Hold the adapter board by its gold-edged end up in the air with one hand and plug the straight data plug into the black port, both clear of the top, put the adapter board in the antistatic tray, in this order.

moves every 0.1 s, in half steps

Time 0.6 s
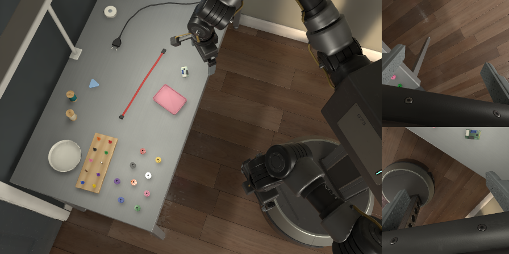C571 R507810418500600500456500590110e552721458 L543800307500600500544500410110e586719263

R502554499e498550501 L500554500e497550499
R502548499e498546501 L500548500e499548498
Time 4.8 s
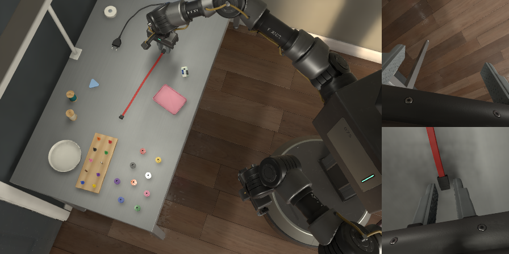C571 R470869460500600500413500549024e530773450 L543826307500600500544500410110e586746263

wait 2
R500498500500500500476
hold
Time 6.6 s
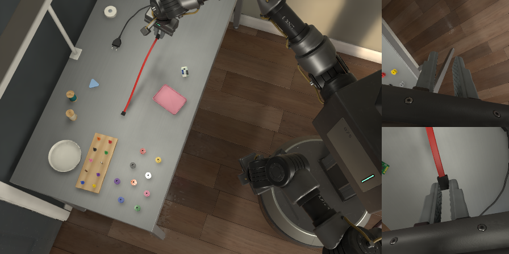C571 R468835458480598508414479546013e542754452 L540817324491597522541524412022e588745261

R487380491513498523500 L490468562525502510500
R489380490511498523500 L490466562525502510500
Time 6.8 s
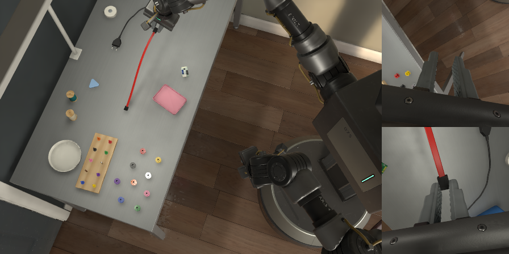C571 R466823457473595512416470545013e547748452 L539814331488595531539533414022e588746260

R491382486510498522500 L490464562528502511500
R500386478508498521500 L491464560528502511500
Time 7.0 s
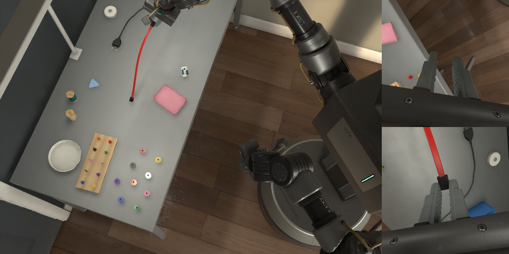C571 R466811456465592515418462543013e551742452 L538810337485591539537542417022e587747259

R518398458502498513500 L491464560525502510500
R540416439493496503500e548450484 L491464560525502510500
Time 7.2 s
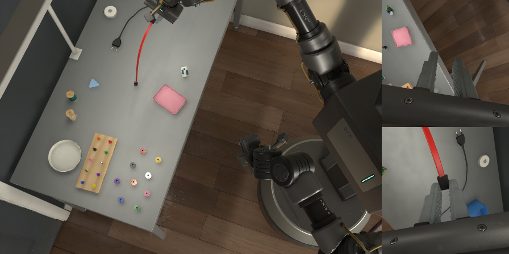C571 R468801451461591515419459542013e556737450 L537807343482587547535550421022e586749258

R562446422485496492500e543460488 L491464564526504512500
R578474412478494482500 L492464562526502512500
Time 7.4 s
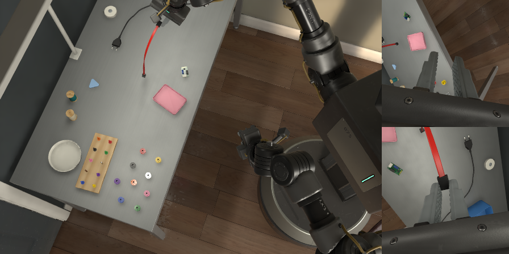C571 R475796443464593509418464543013e561733449 L536803349479581554532558425022e585751258

R584494407474494477500 L491464560525502510500
R586502406472494474500 L490464562525502510500
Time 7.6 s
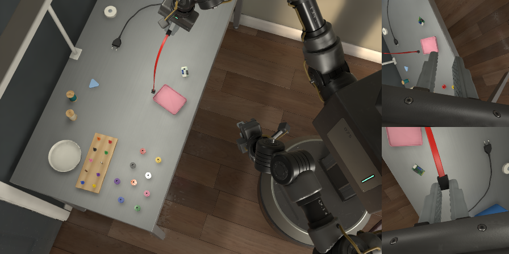C571 R483796434471596500414474544013e564731450 L535799355477576561529565430022e584752258

R588504405472494474500 L489464561526502512500
R587504403471494472500 L492464557524502513500
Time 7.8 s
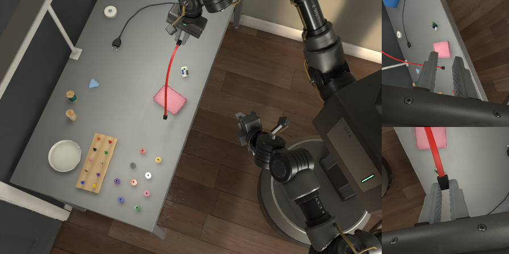C571 R492796425479597491412485545013e566731451 L534796361475569568526572436022e582754259

R589502402469494473500 L493466550522502509500
R589502402470494474500 L495470545520500508500
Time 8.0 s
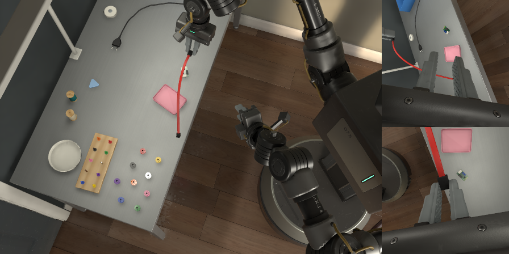C571 R500796415488597481410498544013e567732454 L534793366473564572523577441022e581756260

R589500404470494474500 L495478536514500507500
R589500404470492474500 L496482529512500506500
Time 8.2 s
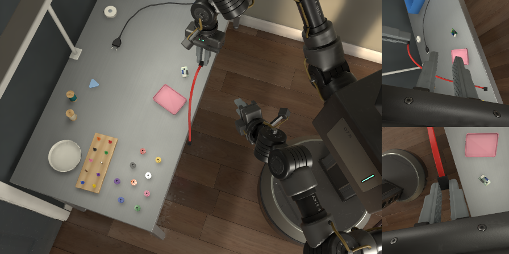C571 R509796405497596472410509542013e568735457 L533790370472560575522580444022e580757261

R588498405470492474500 L498490514
R586498406470494474500 L500496504504500503500
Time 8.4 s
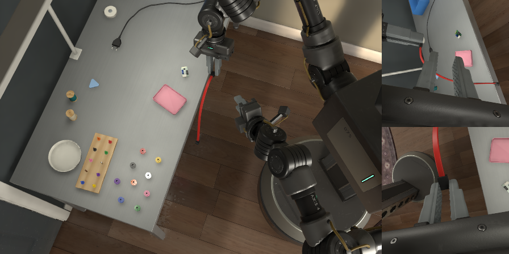C571 R518796396505593463410520538013e568739461 L533790371471558576521582446022e580758262

R581498410471494476500
R574498418472494478500
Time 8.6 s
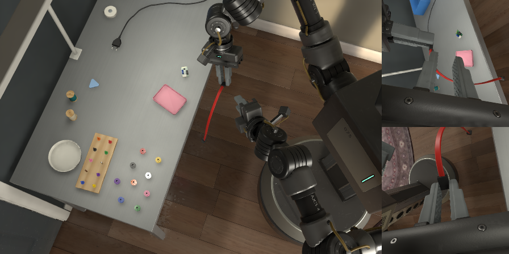C571 R526796387512588455411530534013e566744464 L533790371471557577520582446022e580758261

R560498436478496482500
R544498453482496486500
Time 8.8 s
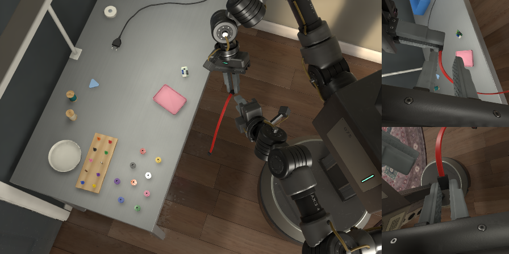C571 R532795381518584449412537531013e564749467 L533790371471557577520582446022e580758261

R526498472489498492500
hold
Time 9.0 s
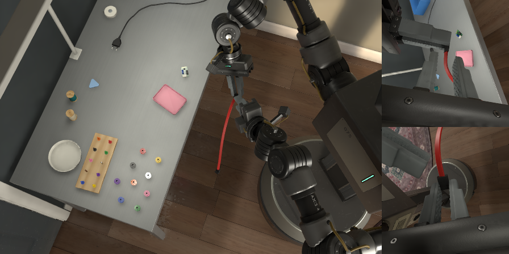C571 R534795379520582447413540529013e562751468 L533790371471557577520582446022e580758261

hold
hold
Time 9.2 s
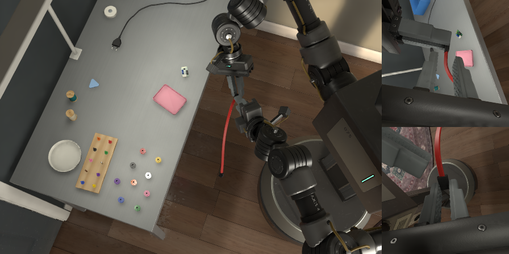C571 R534795379520582446413540529013e562752468 L533790371471557577520582446022e580758261

L494510512
L491520522
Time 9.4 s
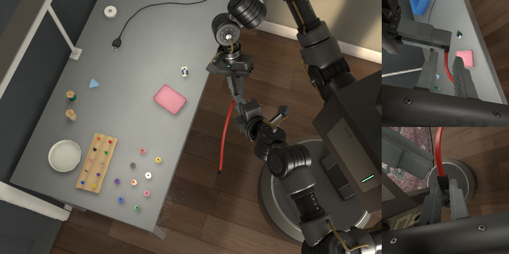C571 R534795379520582446413540529013e562752468 L532791372471557577520582446022e579759262

L491522527
L493518523
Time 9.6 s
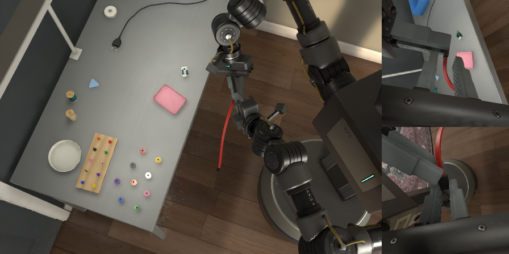C571 R534795379520582446413540529013e562752468 L531793375471557577520582446022e578760265

L495512518
L496508511
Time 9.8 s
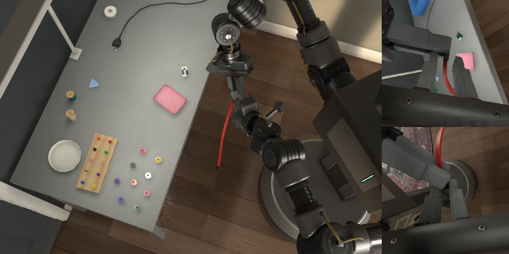C571 R534795379520582446413540529013e562752468 L531794377471557577520582446022e577761266

L498504505
hold
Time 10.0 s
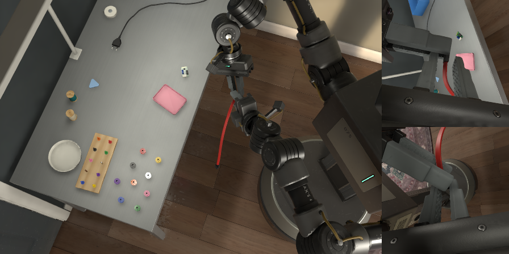C571 R534795379520582446413540529013e562752468 L531795377471557577520582446022e577761267

hold
L502500499500500500478
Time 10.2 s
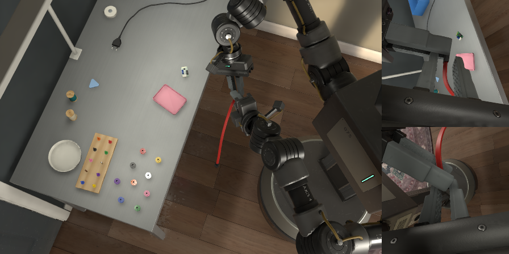C571 R534795379520582446413540529013e562752468 L531795377471557577520582446022e577761267

hold
hold
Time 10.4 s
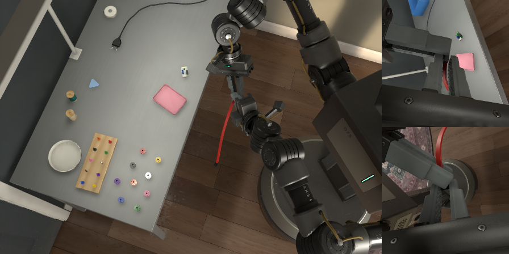C571 R534795379520582446413540529013e562752468 L531795377471557577520582447006e577761267

hold
hold
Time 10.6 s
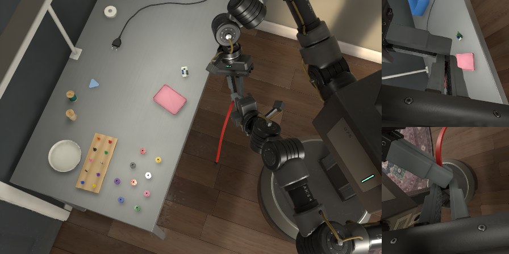C571 R534795379520582446413540529013e562752468 L531795377471557577520582446005e577761267

hold
hold
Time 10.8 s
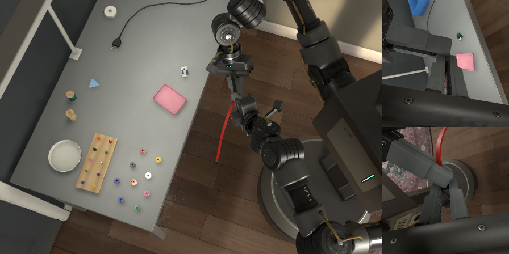C571 R534795379520582446413540529013e562752468 L531795377471557577520582446005e577761267

hold
R500500500500500500511
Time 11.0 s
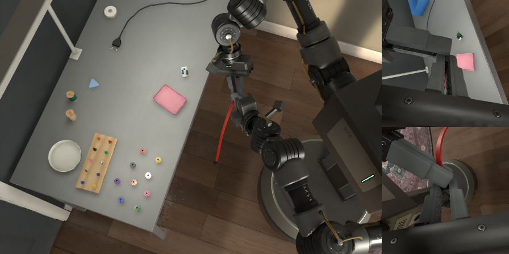C571 R534795379520582446413540529013e562752468 L531795377471557577520582446005e577761267

hold
hold
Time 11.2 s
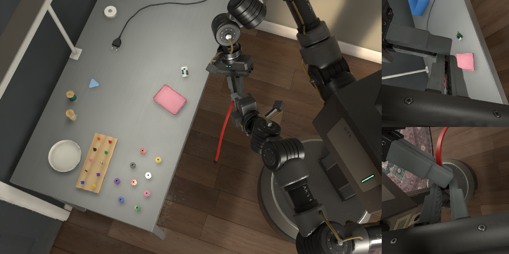C571 R534795379520582446413540529013e562752468 L531795377471557577520582446005e577761267

hold
hold
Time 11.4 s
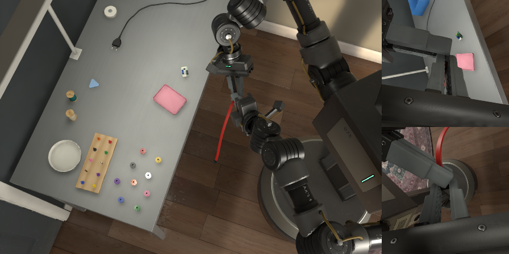C571 R534795379520582446413540529019e562752468 L531795377471557577520582446005e577761267

hold
hold
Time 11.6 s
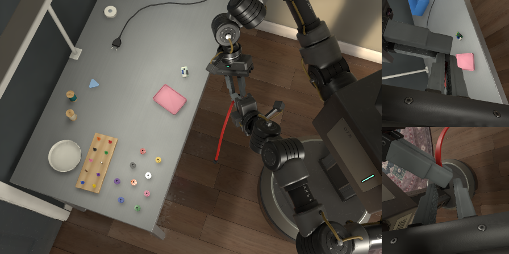C571 R534795379520582446413540529024e562752468 L531795377471557577520582446005e577761267

hold
hold
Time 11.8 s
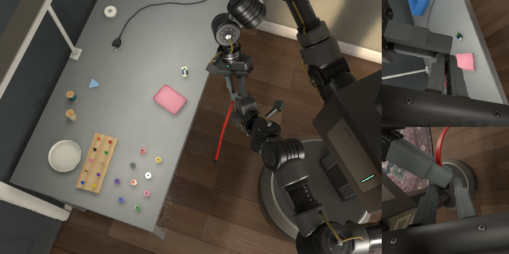C571 R534795379520582446413540529024e562752468 L531795377471557577520582446005e577761267

hold
hold
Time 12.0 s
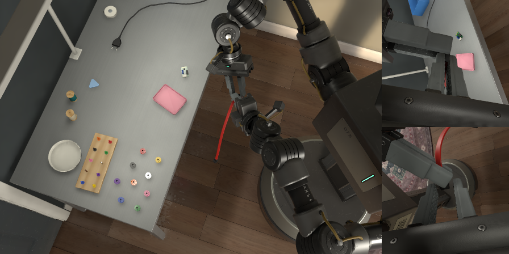C571 R534795379520582446413540529024e562752468 L531795377471557577520582446005e577761267

R506490526500500500517
R509486556499494503500
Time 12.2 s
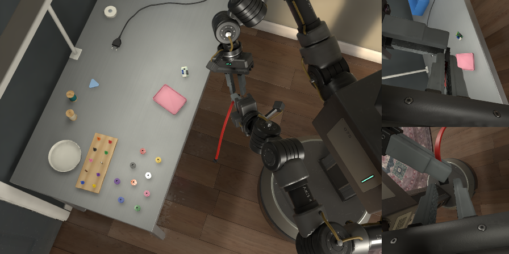C571 R534794382520582446413540529030e563752469 L531795377471557577520582447005e577761267

R498500574498472519500
R483522577498446537500
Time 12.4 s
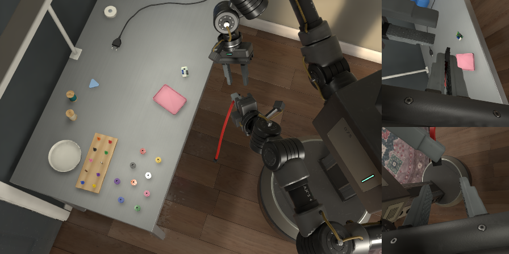C571 R534795390520583448407533518041e566754472 L531795378471557577520582446005e577761267

R468540564498428547500
R461552552500420551500 L498500496501500497500
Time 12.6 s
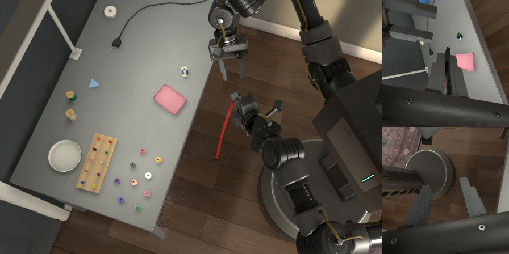C571 R530799396518585451402517492041e568752472 L531795377471557577520582446005e577761267

R458556547500416551500 L499500498504494489500
R458556547501414548500 L500498500508486480500
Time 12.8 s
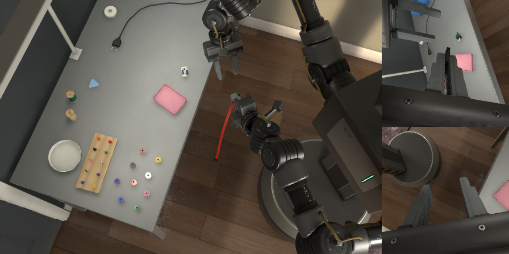C571 R526805401517588456407500464041e568750471 L531795377471557577525582448005e577761267

R459556548501412548500 L501498502512478470500
R458556547502410546500 L500500500515472462500
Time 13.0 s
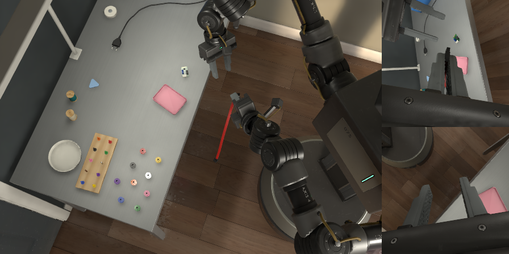C571 R522810405515591461423486438041e567748469 L531794377471557577539580455005e576763267

R458556547503410543500 L499500498516466455500
R457554545504410540500 L500500500520460448500
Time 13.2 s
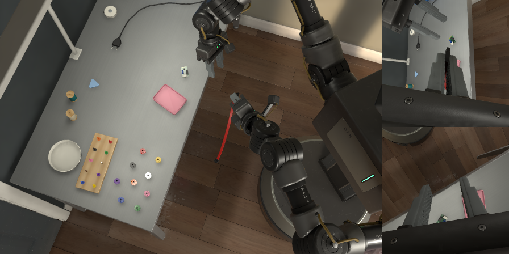C571 R517816410513593466449477417041e566746467 L531795377471557577557575466005e576765267

R460554546503408539500 L502500499522456443500
R460554546504408536500 L502500499524454438500
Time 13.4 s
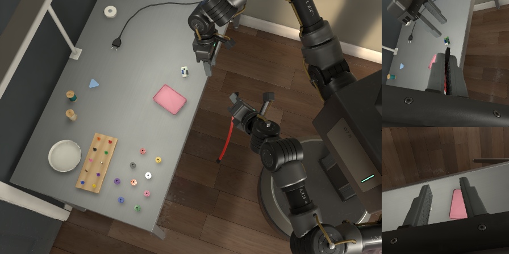C571 R513821415511595471481473406041e564745464 L531795377471557577575563482005e575767267

R458554547505406533500 L500500500524452435500
R457552545507406530500 L500500500524452435500
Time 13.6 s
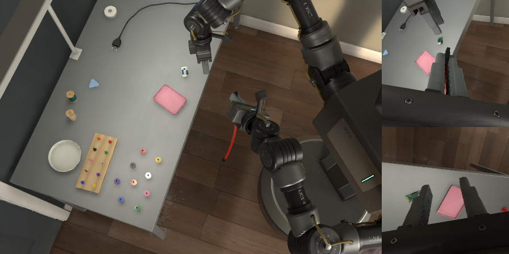C571 R509827419509597476515475404041e562744462 L531795377471557577589545500005e574770268

R457552545508406527500 L500500500524452435500
R459552544508406525500 L502500499524452435500
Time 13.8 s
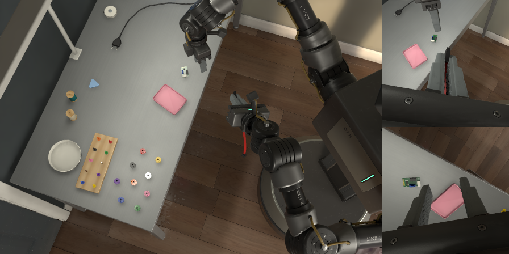C571 R505832424508598482547480414041e559743459 L531795377471557577595523519005e573772269

R460554546509404523500 L502500499524452435500
R460552546509404520500 L500500500524452435500
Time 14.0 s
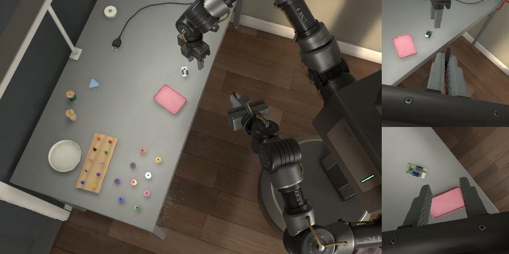C571 R501838428506599487574487434041e555743456 L531795377471557577593499536005e572775269

R459552544510404517500 L500500500524452435500
R459554544510404515500 L500498500524452435500
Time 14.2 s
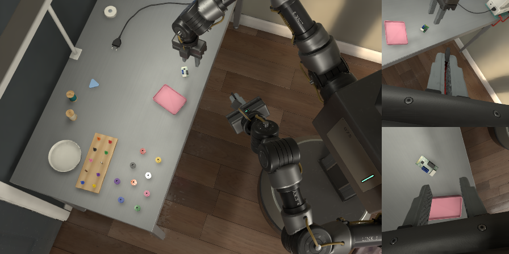C571 R496843433504600492592493462041e551743452 L531795377471557577583475550005e571777270

R459564544510404513500 L500498500524452435500
R463572542511412510500 L500500500524452435500
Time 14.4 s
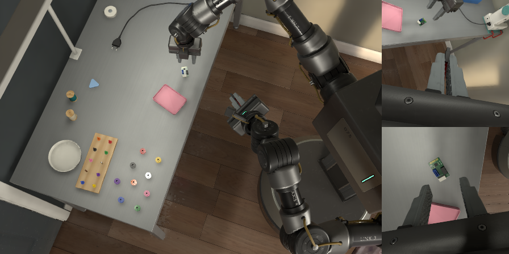C571 R492850437502600497600498494041e547745449 L531795377471557577565453559005e570780271

R474576530510440506500 L500502500524452435500
R488568512504472505500 L500500500524454438500e497508508
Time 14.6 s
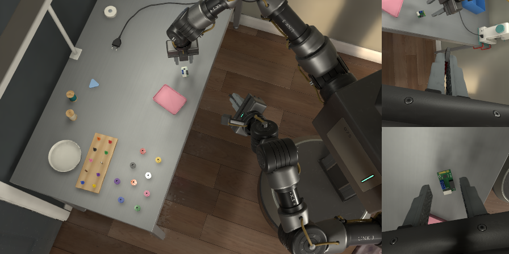C571 R490858440501600500599499512041e542748447 L530795377471557577543436564005e570782273

R499544503 L502498499523456440500
R502516499 L503498501521460446500
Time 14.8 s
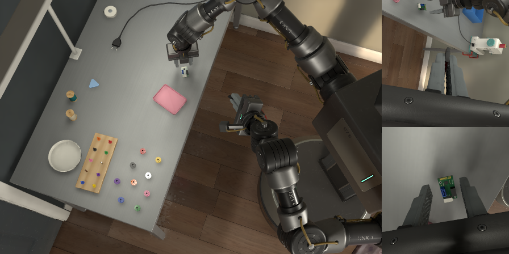C571 R490862440500600500599500514041e540751448 L531795377471557577518425563005e570783273

L503500501517466452500e501494502
L502500499514470460500
